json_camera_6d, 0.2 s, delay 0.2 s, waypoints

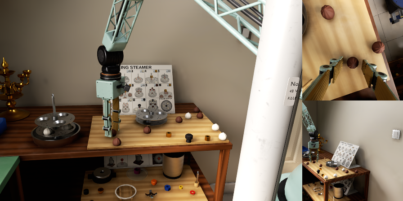R -180 130 1145, -3 95 32, -34 29 -90, 60. Camera 546, 3 -95 -32
{"arm": {"position": [-0.180, 0.130, 1.145], "rotation": [0.942, 0.131, -0.310, -0.335, 0.293, -0.895], "gripper": 0.060}}

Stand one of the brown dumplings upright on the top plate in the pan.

{"arm": {"position": [-0.180, 0.132, 1.146], "rotation": [0.942, 0.132, -0.308, -0.334, 0.296, -0.895], "gripper": 0.060}}
